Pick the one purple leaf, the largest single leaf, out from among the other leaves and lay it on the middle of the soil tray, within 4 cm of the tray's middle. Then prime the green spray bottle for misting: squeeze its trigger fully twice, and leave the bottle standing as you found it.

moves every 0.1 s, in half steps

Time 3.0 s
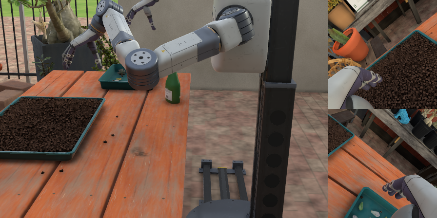C519 R478571742500600500400500508096t515488623i521606624m504606625r487607622l472604602e570513788 L431589635500600500600500492096t515512623i521394624m504394625r487393622l472396602e487575564

hold
Rm500498500
Ri498500500m500481499r500489501l500498501
Ri496500500m500456485r500458494l502476507
Ri495500500m502445462r502437467l506446496
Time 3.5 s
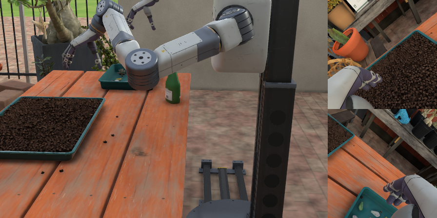C519 R478571742500600500400500508086t515488623i518605624m504572617r487577620l473589608e570513788 L431589635500600500600500492096t515512623i521394624m504394625r487393622l472396602e487575564

Rm502459456r503449447l507439468
Ri498500500m502482469r502477457l505461455
Rl501489465
Rm500499494r500500496l500501484
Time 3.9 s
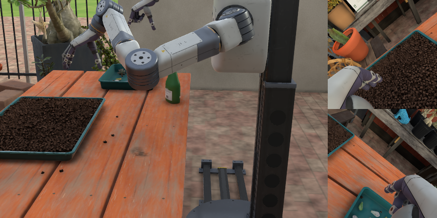C519 R478571742500600500400500508072t515488623i516605624m506543579r490540571l478538564e570513788 L431589635500600500600500492096t515512623i521394624m504394625r487393622l472396602e487575564

Rt500501500i500499500m500500495r500501495
R499504504500506500500t500511501i500489501l501500497
R495508511500514500500t500514501i500488501
R491518520500522500500t500514499i499485495r500500499
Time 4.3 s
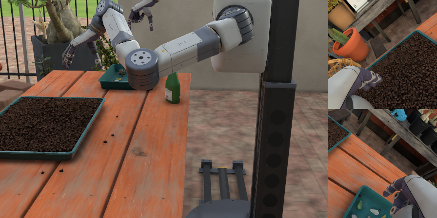C519 R477572743500600500401500514054t515500624i516594625m506544574r490541566l479539560e570512788 L431589635500600500600500492096t515512623i521394624m504394625r487393622l472396602e487575564

R488530526500530500500t500511493i500486488
R486542530500536500500t501513485i501487483
R484550533500538500500t500510485i501490488
R483558535500540500500t500510489i500497494
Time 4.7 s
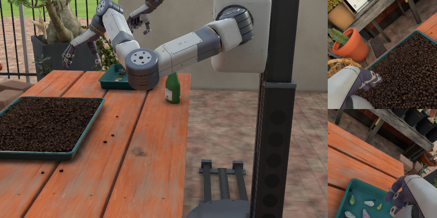C519 R475581749500600500407500538030t516515610i516577608m506544574r490540566l479539560e565509786 L431589635500600500600500492096t515512623i521394624m504394625r487393622l472396602e487575564

R483564537500540500500t500504495i500497499
R483570537500540500500t500503498
R483572537502538500500
R483576535502538500500t501505499i501496499m500500498r500500498l500501498
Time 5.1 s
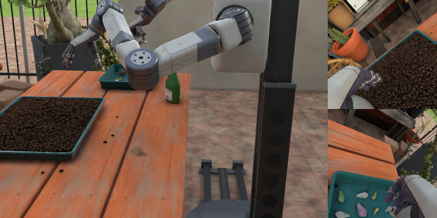C519 R471595757501600500421501561025t516519606i516575608m506544574r490540566l479539560e554510785 L431589635500600500600500492096t515512623i521394624m504394625r487393622l472396602e487575564

R483578535500540502500t500502500i500498499m501500500r500500499l500500499
R485582535500540502500t501500500i500501500m500500501r501500500
R484582533500540500500t500498500r500500501l500500501
R486580530500538500500
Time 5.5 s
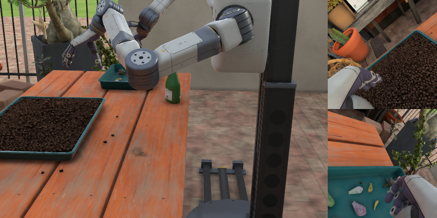C519 R468612764500600500441501580024t517520606i516574607m506544574r490540566l479539559e540514783 L431589635500600500600500492096t515512623i521394624m504394625r487393622l472396602e487575564

R486574528500538500500
R488564526500534502500
R491550520500528500500i500499500
R496532513500518500500
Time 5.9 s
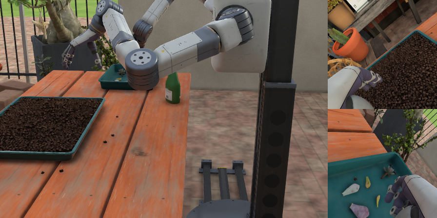C519 R466623768500600500458500591025t516519606i516575607m506544575r490540566l478539560e529520780 L431589635500600500600500492096t515512623i521394624m504394625r487393622l472396602e487575564

hold
hold
hold
hold
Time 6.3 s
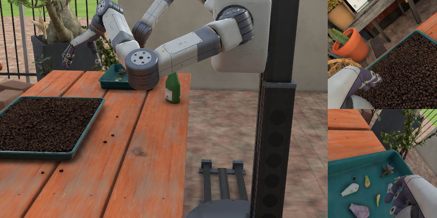C519 R466624769500600500461500592024t516519606i516574607m506544575r490540566l478539560e527521780 L431589635500600500600500492096t515512623i521394624m504394625r487393622l472396602e487575564

R493516505500492500500
R487534508500484500500
R483556510500478500500
R483564510500476500500
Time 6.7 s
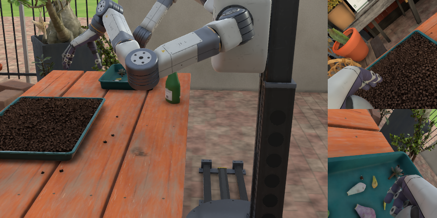C519 R463632770500600500451500587024t516519606i516574607m506544575r490540566l478539560e525524780 L431589635500600500600500492096t515512623i521394624m504394625r487393622l472396602e487575564

R487564508500482500500
R493554505500490500500
R496540501e478520491
R498530500e478512487
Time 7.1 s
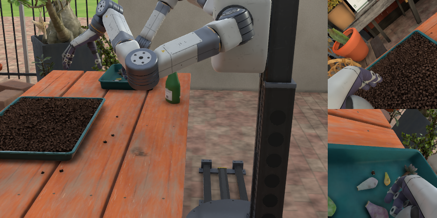C519 R462642771501600500446501584024t516519606i516574607m506544575r490540566l478539560e521530779 L431589635500600500600500492096t515512623i521394624m504394625r487393622l472396602e487575564

R500524500e475502481
R500518500e475494479
R500510500e482494484
hold
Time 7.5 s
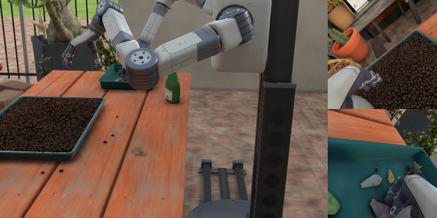C519 R462645771500600500446500584024t516519606i516574607m506544575r490540566l478539560e517530776 L431589635500600500600500492096t515512623i521394624m504394625r487393622l472396602e487575564

Ri500501500
hold
hold
R500506500i500501501e493498493
R500508502e486496486
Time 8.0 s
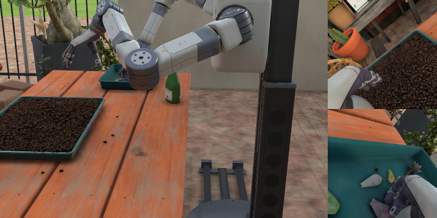C519 R462645771500600500446500584024t516519606i517574606m506544575r490540566l478539560e516530775 L431589635500600500600500492096t515512623i521394624m504394625r487393622l472396602e487575564

R500508502500500500500t501500500e486494486
Re493502495
hold
Rt500500501i499502502
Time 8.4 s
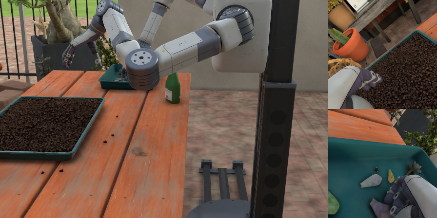C519 R462645771500600500446500584024t517519606i517574607m506544575r490540566l478539560e515529774 L431589635500600500600500492096t515512623i521394624m504394625r487393622l472396602e487575564

hold
R500508500
Rt500504500i500496501
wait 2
Rt501504500i501496501
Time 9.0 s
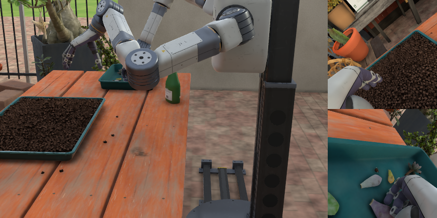C519 R461645771500600500446500584020t516522606i517571607m506544575r490540566l478539560e515529774 L431589635500600500600500492096t515512623i521394624m504394625r487393622l472396602e487575564

Ri501496501
Ri500496501
Rt500502501i500496501
Rt500503501i500496501
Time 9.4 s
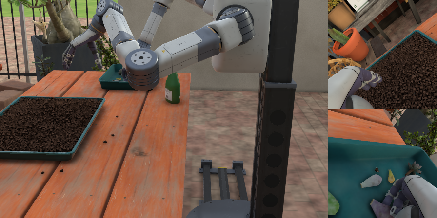C519 R461645771500600500446500584014t517526606i518566607m506544574r490540566l478539560e515529774 L431589635500600500600500492096t515512623i521394624m504394625r487393622l472396602e487575564

Ri500496501
Rt500504500i500496501
Rt501504500i501496501
Rt501499500i500500501
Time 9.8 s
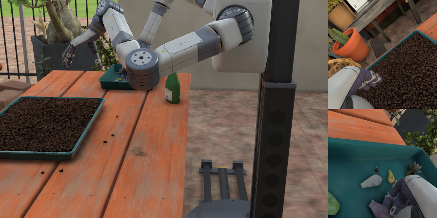C519 R461645771500600500446500584009t517529606i518563607m506543574r490540566l478539560e515529774 L431589635500600500600500492096t515512623i521394624m504394625r487393622l472396602e487575564

Rt500500499i500499499m500500498r500500498l500500499
Rt500501500i500498500m500500497r500500497l501500497
Rt500502500m500500497
Rm500500497r500500497l501500497
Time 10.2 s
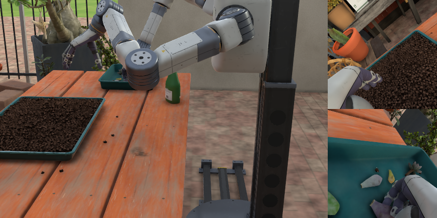C519 R461645771500600500446500584007t517530606i518561607m506544572r490540564l479539557e515529774 L431589635500600500600500492096t515512623i521394624m504394625r487393622l472396602e487575564

R502502500
R502492500t500501500i500498500m500500498r500501498l500501498
R502482500m500500498
R500472500t500502500
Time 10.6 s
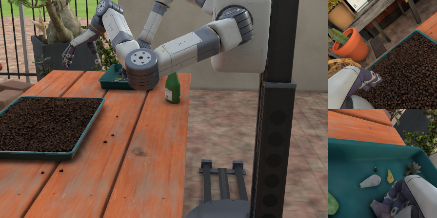C519 R462644771500600500446500584006t517531606i518560607m506544569r490541561l479540555e516528774 L431589635500600500600500492096t515512623i521394624m504394625r487393622l472396602e487575564

R500466500i500498500
R500460500502498502500
R500448500502496502500t500502499e522460501
R500432500503494504500i500497499e528450498
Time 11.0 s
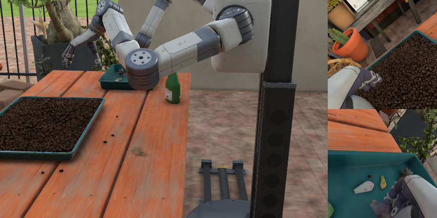C519 R462636771499600501445499583004t517532606i518559607m506544568r490541561l479540555e519522775 L431589635500600500600500492096t515512623i521394624m504394625r487393622l472396602e487575564

R500418498505494503500t500502499e548454513
R502410498505494503500e562466525
R500412500505492503500
R500424500505492505500
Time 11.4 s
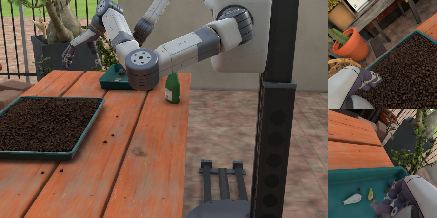C519 R462619771496600503441495581004t517533606i518559607m506544568r490541561l479540555e530514778 L431589635500600500600500492096t515512623i521394624m504394625r487393622l472396602e487575564

R500450500505494503500
R500476500
hold
hold
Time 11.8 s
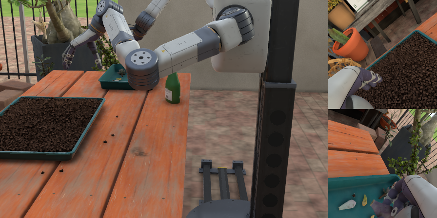C519 R462612771495600505439493579004t517533606i518559607m506544568r490541561l479540555e534510778 L431589635500600500600500492096t515512623i521394624m504394625r487393622l472396602e487575564

R500502500
hold
B500500502
B500500508
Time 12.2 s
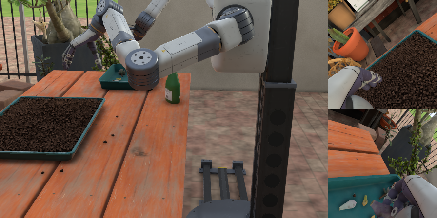C519 R461612771495600505439493579004t517533606i518559607m506544568r490541561l479540555e534510778 L431589635500600500600500493096t515512623i521394624m504394625r487393622l472396602e487575564

B500500518
B500500528
B500500537
B500500545
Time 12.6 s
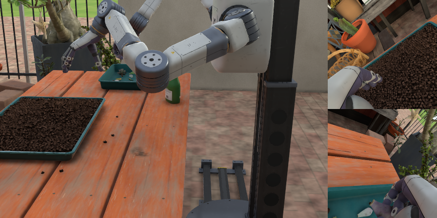C519 R451612759494600505432493573004t517533606i518559607m506544568r490541561l479540555e525510774 L434589621500600500600500502096t515512623i521394624m504394625r487393622l472396602e494575557

B500500554
B500500560
B500500567
B500500572
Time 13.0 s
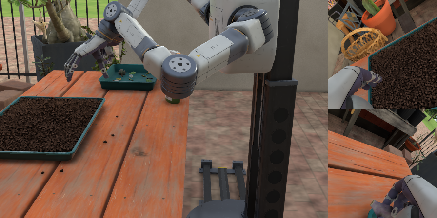C519 R436612737494600504421493561004t517533606i518559607m506544568r490541561l479540555e504510762 L441589598500600500598500517096t515512623i521394624m504394625r487393622l472396602e513575543

B500500577
B500500580
B500500581
B500500583
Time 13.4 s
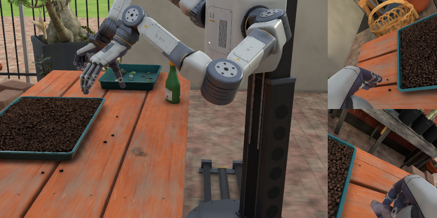C519 R420612696493600502408493538004t517533606i518559607m506544568r490541561l479540555e481510741 L460589563500600500590500543096t515512623i521394624m504394625r487393622l472396602e540575530

B500500583
B500500582
B500500579
B500500574
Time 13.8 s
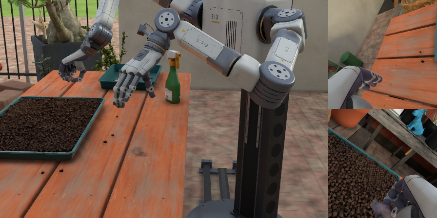C519 R414612656493600501401493515004t517533606i518559607m506544568r490541561l479540555e463510714 L486589536500600500578500563096t515512623i521394624m504394625r487393622l472396602e572575523

B500500570
B500500565
B500500559
B500500551
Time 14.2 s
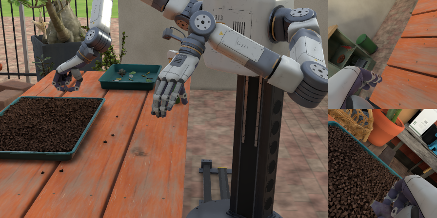C519 R416612628493600499400493498004t517533606i518559607m506544568r490541561l479540555e454510690 L507589522500600500566500575096t515512623i521394624m504394625r487393622l472396602e598575524

B500500543
B500500534
B500500525
B500500516
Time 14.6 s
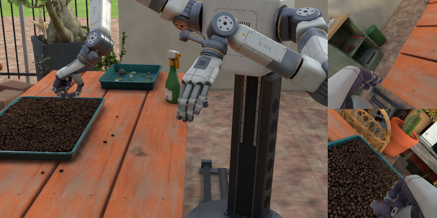C519 R420612609493600498401493487004t517533606i518559607m506544568r490541561l479540555e450510676 L522589514500600500557500582096t515512623i521394624m504394625r487393622l472396602e611575526

B500500507
hold
hold
hold
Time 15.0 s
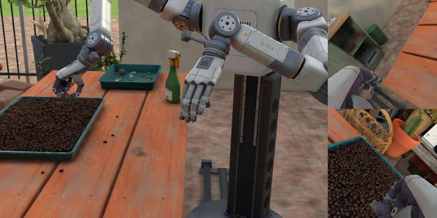C519 R421612608493600498401493486004t517533606i518559607m506544568r490541561l479540555e450510674 L523589514500600500556500583096t515512623i521394624m504394625r487393622l472396602e613575527

hold
hold
R483504511500498503500
R463510521498496504500
R442520533499494506500
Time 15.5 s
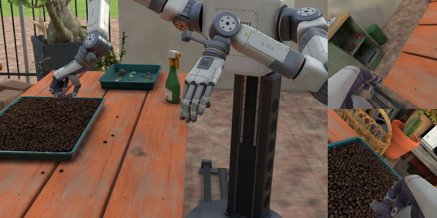C519 R416613611491600497402491485004t517533606i518559607m506544568r490541561l479540555e450512677 L523589514500600500556500583096t515512623i521394624m504394625r487393622l472396602e613575527

R431528539499490508500
R428540541497490510500e487540538
R431550542497488510500
R436558538499488511500
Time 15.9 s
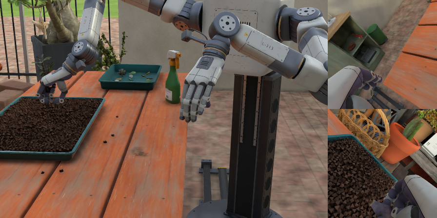C519 R402622619485599496404485477004t517533606i518559607m506544568r490541561l479540555e447519684 L523589514500600500556500583096t515512623i521394624m504394625r487393622l472396602e613575527

R443564534497488512500
R457562526496490511500
R469554519497490510500
R482542509499492508500
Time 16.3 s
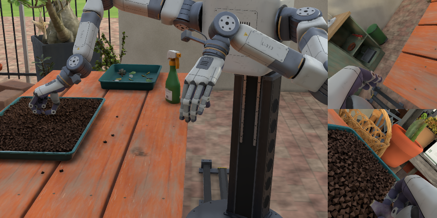C519 R393634624479597493407478470004t517533606i518559607m506544568r490541561l479540555e444531689 L523589514500600500556500583096t515512623i521394624m504394625r487393622l472396602e613575527

R489534506498494507500
R497528502498496504500
R498522504498496504500
R500512500
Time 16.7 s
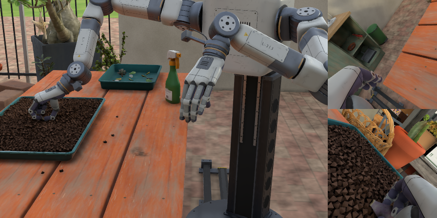C519 R392639624476597491409474468003t517533606i518559607m506544568r490541561l479540555e443537689 L523589514500600500556500583096t515512623i521394624m504394625r487393622l472396602e613575527

hold
hold
hold
hold
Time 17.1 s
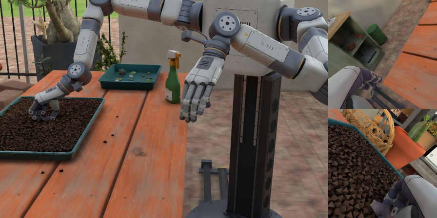C519 R392639624476597491409474468003t517533606i518559607m506544568r490541561l479540555e443537689 L523589514500600500556500583096t515512623i521394624m504394625r487393622l472396602e613575527

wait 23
Rt500502499
Rt500501499i500499499m500500501l500500501
Rt500496500i500505500m500500502r500500502l500500502
Rt500492500i499509500m500500505r500501503l500500503
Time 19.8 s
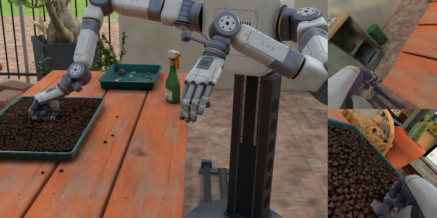C519 R392639624476597491409474468004t517533606i518559607m506543568r490541561l478540555e443537689 L523589514500600500556500583096t515512623i521394624m504394625r487393622l472396602e613575527

Rt500492502i499510500m500500505r500501503l500500502
Rt500493500m500500504r500500502l500500502
Rt499496500
Rr500499501
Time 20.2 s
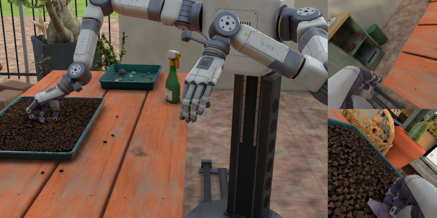C519 R392639624476597491409474468018t517523606i517570607m506543574r490541565l478540558e443537689 L523589514500600500556500583096t515512623i521394624m504394625r487393622l472396602e613575527

Rr500499501l500499501
R501492502t500499500
R503478500e505484509
R508460501l501500500e509472518
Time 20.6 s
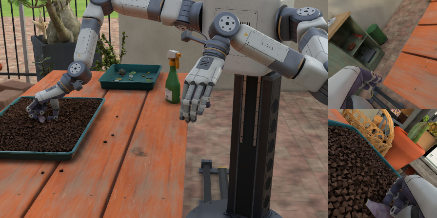C519 R392638624476597491409474468019t517523606i517570607m506543574r490540566l478539559e444536690 L523589514500600500556500583096t515512623i521394624m504394625r487393622l472396602e613575527

R514448502t501501500
R529436505
R545424508t500502500e524458547
R564418511e530446545
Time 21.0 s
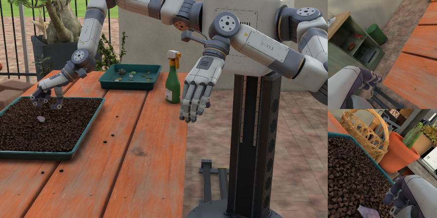C519 R398625625476597491409474468018t517523606i517570607m506543574r490540566l479539559e447529698 L523589514500600500556500583096t515512623i521394624m504394625r487393622l472396602e613575527

R577418511e533432530
R575432512
R567446511
R543470509
